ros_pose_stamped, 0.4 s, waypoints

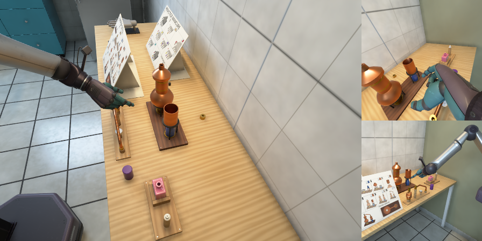R 607 334 195, 62 42 -67, 56 -83 -1, 49, tips 15 3 125, 15 91 125, 6 44 74, -10 40 64, -21 39 59. Base. Camera 743 -242 724, 10 65 -75, 99 -7 8
pose: {position: {x: 0.6072, y: 0.3342, z: 0.1948}, orientation: {x: -0.873, y: -0.265, z: -0.390, w: 0.122}}
gripper: {position: 0.0495}
thumb: {thumb_x: 0.0150, thumb_y: 0.0027, thumb_z: 0.1248}
index: {index_x: 0.0151, index_y: 0.0907, index_z: 0.1254}
middle: {middle_x: 0.0060, middle_y: 0.0435, middle_z: 0.0740}
ring: {ring_x: -0.0100, ring_y: 0.0403, ring_z: 0.0645}
little: {little_x: -0.0212, little_y: 0.0388, little_z: 0.0594}
base: {forward: 0.0000, left: 0.0000, turn_left: 0.000}

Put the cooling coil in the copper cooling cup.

pose: {position: {x: 0.4841, y: 0.3975, z: 0.1700}, orientation: {x: -0.868, y: -0.263, z: -0.402, w: 0.126}}
gripper: {position: 0.0498}
thumb: {thumb_x: 0.0150, thumb_y: 0.0028, thumb_z: 0.1249}
index: {index_x: 0.0150, index_y: 0.0910, index_z: 0.1255}
middle: {middle_x: 0.0061, middle_y: 0.0437, middle_z: 0.0739}
ring: {ring_x: -0.0100, ring_y: 0.0403, ring_z: 0.0659}
little: {little_x: -0.0209, little_y: 0.0388, little_z: 0.0594}
base: {forward: 0.0001, left: 0.0001, turn_left: 0.000}
